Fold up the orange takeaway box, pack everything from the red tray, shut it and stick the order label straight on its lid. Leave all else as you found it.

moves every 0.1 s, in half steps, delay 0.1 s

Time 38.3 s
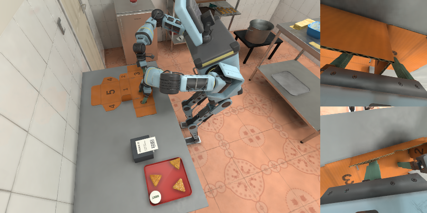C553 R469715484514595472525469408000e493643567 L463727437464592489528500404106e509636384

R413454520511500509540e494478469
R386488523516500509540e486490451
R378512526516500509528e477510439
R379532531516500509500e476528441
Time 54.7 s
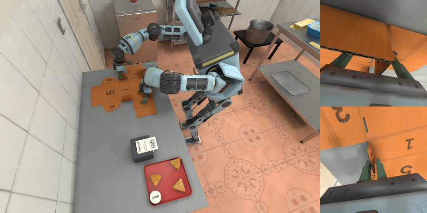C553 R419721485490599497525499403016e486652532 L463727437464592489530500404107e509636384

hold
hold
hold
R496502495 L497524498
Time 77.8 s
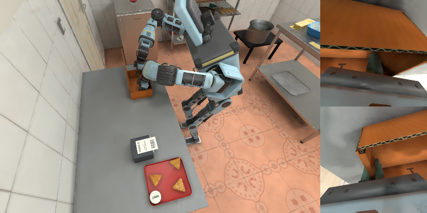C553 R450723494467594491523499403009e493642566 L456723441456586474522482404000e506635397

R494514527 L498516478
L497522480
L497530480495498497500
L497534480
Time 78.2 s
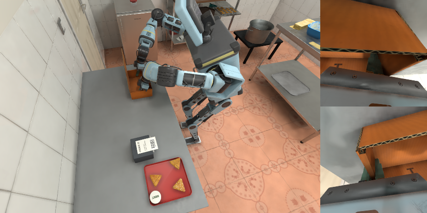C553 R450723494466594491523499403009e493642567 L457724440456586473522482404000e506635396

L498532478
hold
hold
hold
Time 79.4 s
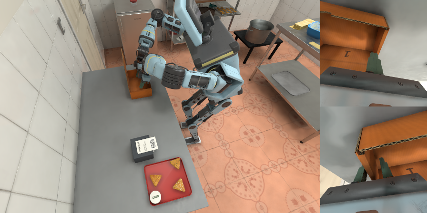C553 R449723494466594491523499403040e493643567 L465703441468594489522496403000e515625382

R498450499e509470500 L546498381503512486540
R496404500501498498500e518450508 L545502379501512489540
R494394506503482499500e523456520 L546502381500512491540
R493410517504466497500e523472529 L546506381500512491540e587548406
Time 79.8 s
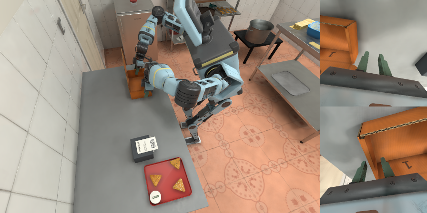C553 R449712494467594491524499403040e495637568 L475700417477597497514500401034e530628358

R488434525504456497500e522486535 L544504380499510493530e593558412
R488460530505450496500e517502535 L544506380498510495500e596554427
R490470531505446496500e513510530 L544506380498510495500e601560435
R490472531505444496500e510512526 L544504380499510497500
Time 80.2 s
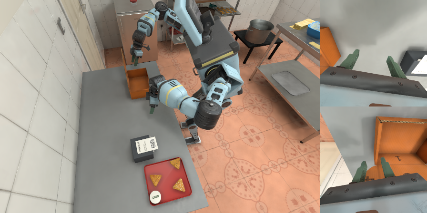C553 R446697499472595485552501414040e500634574 L485700392481598499505500400079e550639339

R490470531504444497500e507512520 L543504378498510499500
R490472531505446498500e507506516 L543504378498510499500
R491472532505446498500 L544504380498510499500
R490470531504446497500 L543504382498510499500
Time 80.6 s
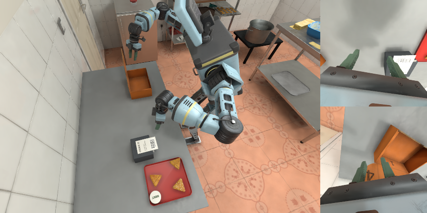C553 R444691506482596478582503442040e502636579 L495702366482598501497501400079e573652330

R490472534504446497500 L543506382497510498500
R490472534504446497500 L544504380497510498500
R490472534505446498500 L544504380498510499500
R489472533506446497500e494494485 L544504380498510499500
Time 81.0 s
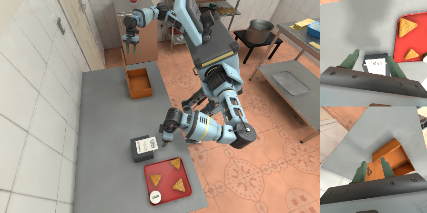C553 R442684513493597476598502479040e502638580 L505702340483598502489500401079e589663328

R490470534506446497500e494490483 L545504379498512499500
R491472532504450497500e492490482 L543506382498512499500
R494482519503468499500e493496487 L542516384498510499500
L541530386498510499500
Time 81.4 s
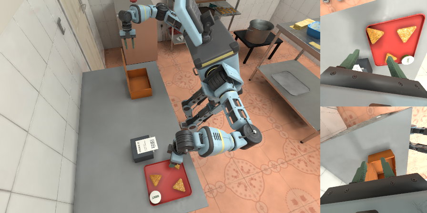C553 R440678520504598479598500518040e500636577 L515704314483598504481500402079e597667329

R500500500500498500500 L535552396498510499500
L530568414498508499500
L518550448498506499500
hold
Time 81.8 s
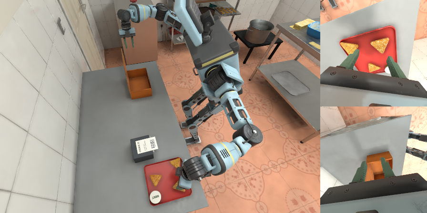C553 R440677521505598479597500524040e500636577 L523714292483598505474501403079e598668330

hold
hold
hold
hold
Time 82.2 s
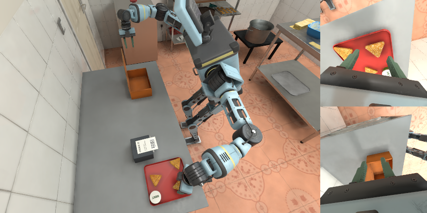C553 R440678521505598479597500524040e500636577 L524716290483599505473500404079e597667329

hold
hold
L500500500
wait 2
L499528502500500500492
L498552503
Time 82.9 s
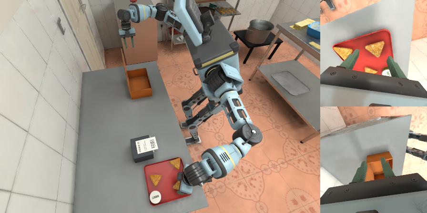C553 R440678521505598479597500524040e500636577 L524717290483598504473500404079e597667329

L499554502
L500540500
L500522500
hold
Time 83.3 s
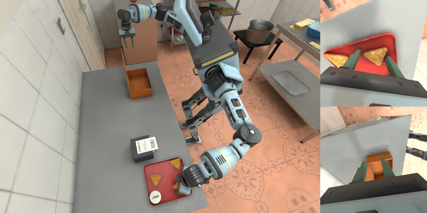C553 R440678521505598479597500524040e500636577 L524727290484599504473500404071e597668329

hold
L500500500500500500489
hold
hold
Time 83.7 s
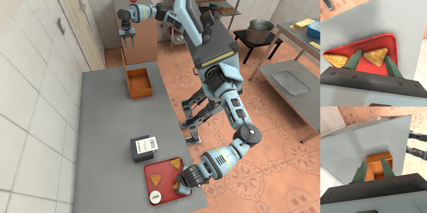C553 R440678521505598479597500524040e500636577 L524727290483599504473500404060e597668329

hold
L500500500500500500495
hold
L500500500500500500494
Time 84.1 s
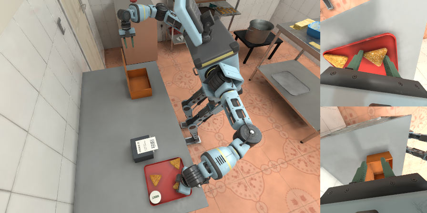C553 R440678521505598479597500524040e500636577 L524727290483599504473500404057e597668329

hold
L500500500500500500492
hold
hold
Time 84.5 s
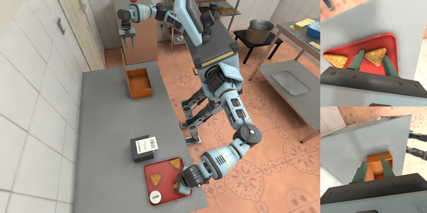C553 R440678521505598479597500524040e500636577 L524727290483599504473500404052e597668329

hold
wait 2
L499464502
L496428511500498500500
L484420541500494500500
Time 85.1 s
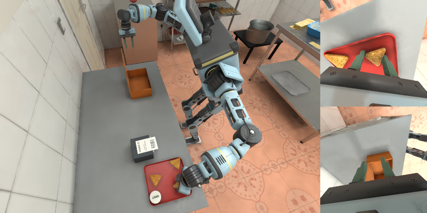C553 R440678521505598479597500524040e500636577 L524725290483599504473500404049e598667330

R502500501 L470430575500492500500e503504502
L459442598500490500500e496504500
L454454607500488500500
L453466613502490501500
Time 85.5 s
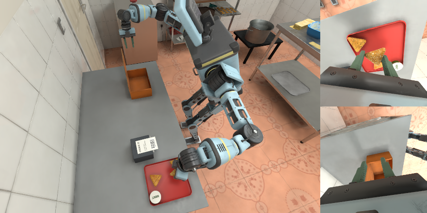C553 R440678521505598479597500524040e500636577 L518709305483599503478499402049e598668330

L451472617502490501500
L450480619502490501500
L449486620502490501500
L450494621502492501500
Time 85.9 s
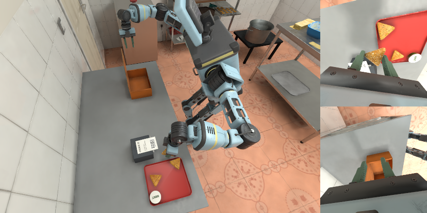C553 R440678521505598479597500524040e500636577 L507703329483598502486499401049e592664329

L451498620502492501500
Re500502500 L450498619502492501500e424458505
L450500621502492501500
L451500620502492501500
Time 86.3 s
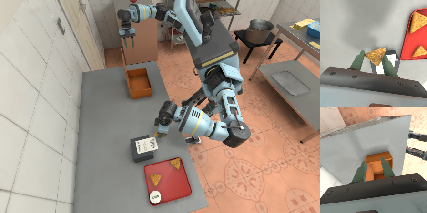C553 R440677521505598479597500524040e500637577 L497702355483599501493499400049e577656329

L450502621503492499500
L450500619502490501500e396454538
L452500618502490501500e397454548
L451500620502492501500e396458559
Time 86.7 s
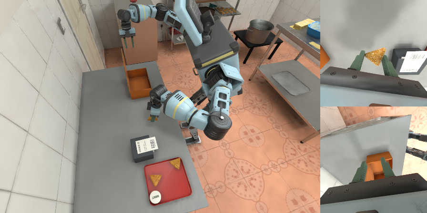C553 R440678521505598479597500524040e500637577 L486702381483599499500499400049e556647334

L451500620502492501500
L450500619502492501500
L451502620502492501500
L452500618502492501500e413484594
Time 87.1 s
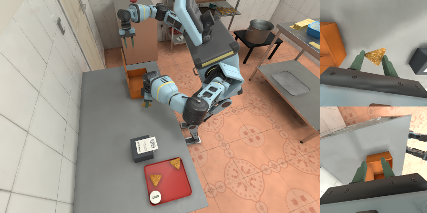C553 R440678521505598479597500524040e500637577 L475702407483599498507499400049e533640349

L452500618500492500500e424480599
L450500619502492501500e429490607
L450500619502492501500e437500609
L452500618500492500500e444506616
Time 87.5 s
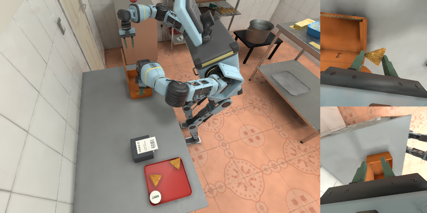C553 R440678521505598479597500524040e500637577 L464702433483599497513500401049e515636371

L452500618500492500500e452510622
L452502618502492501500e463514624
L453504613501492503500e475516623
L458532600499492502500
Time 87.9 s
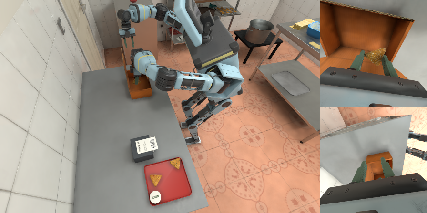C553 R440678521505598479597500524040e500637577 L453702458484599497519500402049e505638397

L468564578
L481598542502498501500
L491610511e490562517
L497590496e494546503
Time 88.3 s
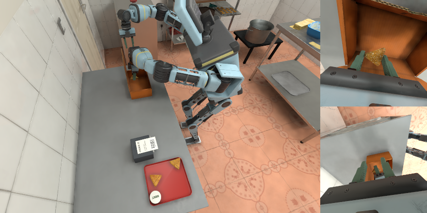C553 R440678522505598479597500524040e500637577 L446714476484599496523500403049e501649418

L500554496e497524501
L501522498e498512499
L500508500e500504500
hold
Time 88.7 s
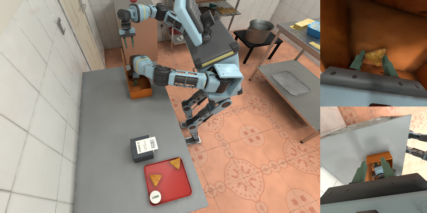C553 R440677521505598479597500524040e500637577 L446727475483598496524500403050e501656418

hold
L500500500
hold
hold
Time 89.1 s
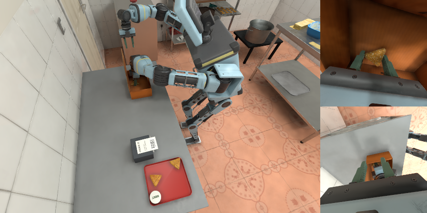C553 R440678521505598479597500524040e500637577 L446727476483598496524500403049e501655418

L498500499
L498500499500500500520
hold
hold
hold
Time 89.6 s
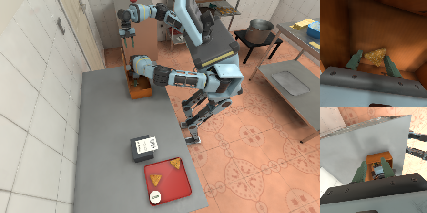C553 R440678521505598479597500524040e500637577 L446727476483598496524500403069e501656419

L500498500
L500478500
L501450498
L501414498
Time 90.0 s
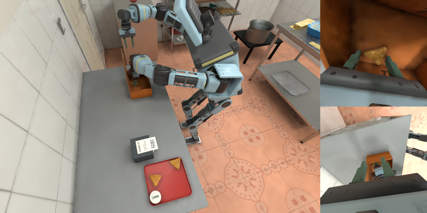C553 R440678521505598479597500524040e500637577 L446724476483598496524500403069e501655418

L500390496e509440491
L508400465e509438464
L519430428498504499510e512448422
L524460396500506500500e516464390
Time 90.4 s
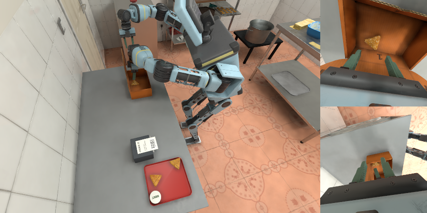C553 R440678522505598479597500523040e500637577 L447704471483598496523500403069e502643414

R499500497 L527486382500506500500e524474380
L533504376
L532498378498504499500
L530498377500506500500
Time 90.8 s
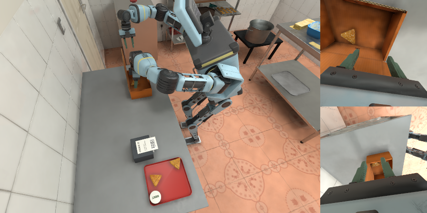C553 R440678521505598479597500524040e500637577 L454700445483598497519500402079e507638389

L531504375500506500500e551500396
L529504374498506499500e560500401
L530502377e566506406
L531504375499504497500e571516409
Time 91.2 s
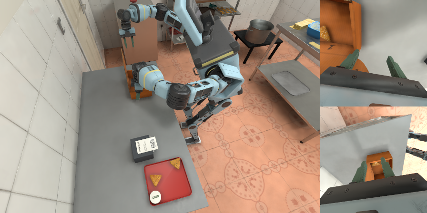C553 R440677521505598479597500524040e500636577 L461701419482598497515500401079e519637365

L530502377e576516417
L530502377498504499500e579520425
L530504377498504499500e577522436
L531504375498504499500e578524443
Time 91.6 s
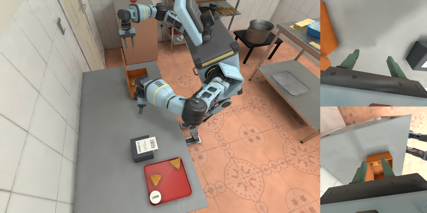C553 R440678521505598479597500524040e500637577 L468701392483598498511500401079e535641347

L531502375500504500500e581522449
L530504377500504500500
L531504375498504499500
L530502377498504499500
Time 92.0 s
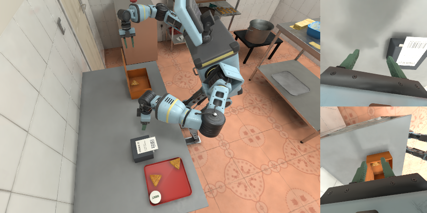C553 R440678521505598479597500524040e500637577 L474702365482598499508501400079e552647336

L530502377498504499500
L530504377
L531504375498504499500e547514490
L530504377e536508493
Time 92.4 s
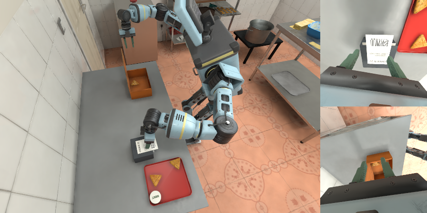C553 R440678521505598479597500524040e500637577 L481703338483599499505500400079e566653331

L529502379498504499500
L531512380498504499500
L529526383500504500500
L527550391500504500500
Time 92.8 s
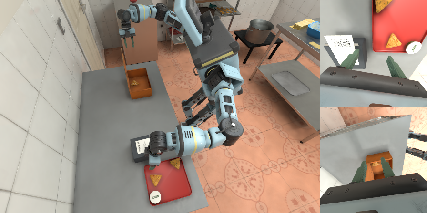C553 R440677521505598479597500524040e500637577 L488705312483599500502500400079e572655329

L523570405498504499500
L515556440498504499500
L505522480
L498502499
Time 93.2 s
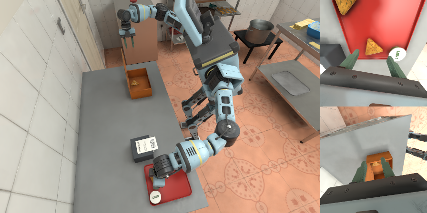C553 R440678521505598479597500524040e500637577 L493716295483599501499500400079e571658329

hold
L500502500500500500493
L497522501
L496548500
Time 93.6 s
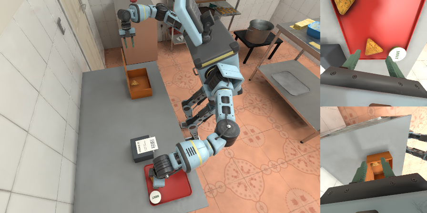C553 R440677521505598479597500524040e500637577 L492717295483598500499500400072e570658329

L497554501e495504502
L499544502
L499524502
hold
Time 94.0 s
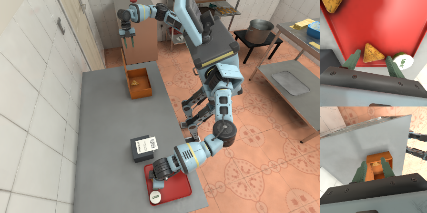C553 R440677521505598479597500524040e500637577 L492727295483599500499500400072e569659330

L500502500
L500500500500500500489
hold
hold
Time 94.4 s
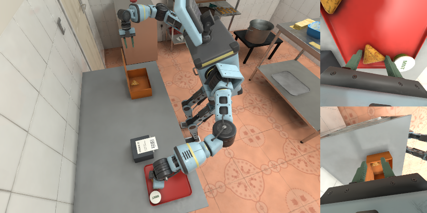C553 R440678521505598479597500524040e500637577 L492727295483599500499500400061e568660330

hold
L500500500500500500494
hold
L500500500500500500495
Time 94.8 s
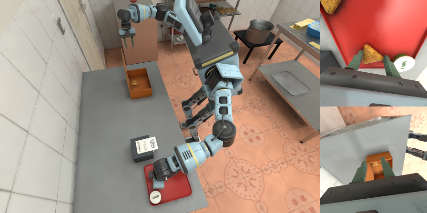C553 R440678521505598479597500524040e500637577 L492727295483599500499500400057e568660330

hold
L500500500500500500493
hold
hold
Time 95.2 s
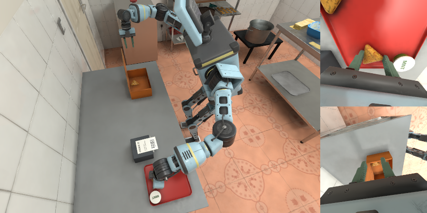C553 R440678521505598479597500524040e500637577 L492727295483599500499500400053e568660330

hold
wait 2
L498462499
L498424499
L499406502
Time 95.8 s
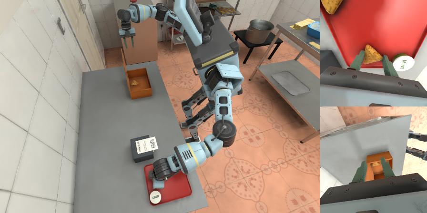C553 R440678521505598479597500524040e500637577 L492725295483599500499500400050e569659330

L501412507
L495424534500498500500
L489440565500496500500
L483466596499496502500e513492501
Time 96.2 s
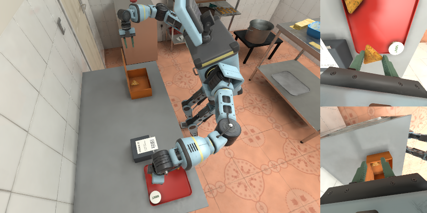C553 R440677521505598479597500524040e500637577 L491706298483598500500500400050e571656329

L477488618499496502500e507492499
L478500630500496500500e497494501
L479502628501494498500e485492503
L476502629502494501500e476488505
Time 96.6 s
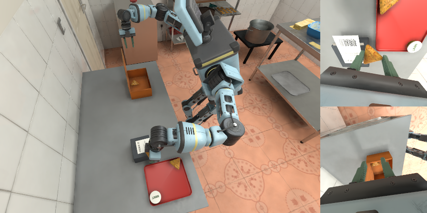C553 R440678521505598479597500524040e500637577 L487701322483598499503499400050e573654329

L475502630502496501500
L478502630502496501500
L478502630503496499500
L478502630503496499500e437470522
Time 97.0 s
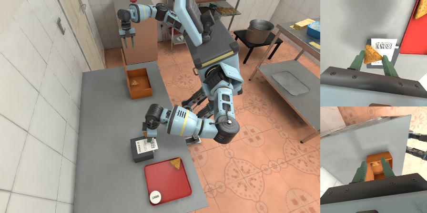C553 R440678521505598479597500524040e500637577 L482701349482598498507499400050e566651331

L478500630502496501500
L478500630502496501500
L477502627502496501500e421472543
L476500629502496501500e419470551
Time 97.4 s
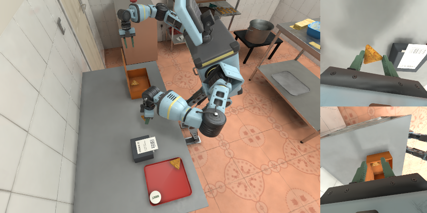C553 R440678521505598479597500524040e500636577 L477702377483598498510499401050e551645337

L479500628502494501500e415472562
L481500629e415478569
L478500625503496499500e421478575
L477502627501494498500e420486586
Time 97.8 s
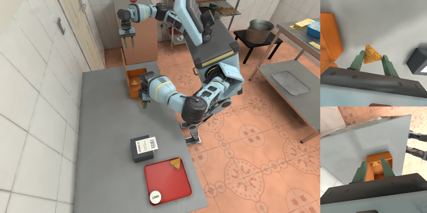C553 R440677521505598479597500524040e500636577 L472701405482598497514499401050e532639350

L478498630e426482596
L479502628502496501500e433490600
L478500625502496501500e442492603
L479500628502496501500
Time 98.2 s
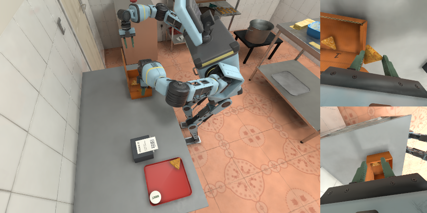C553 R440678521505598479597500524040e500636577 L467702433483599496518499402050e516636370

L479500628502496501500
L477500627500494500500
L478506625500494500500e473510622
L482532609e481522608
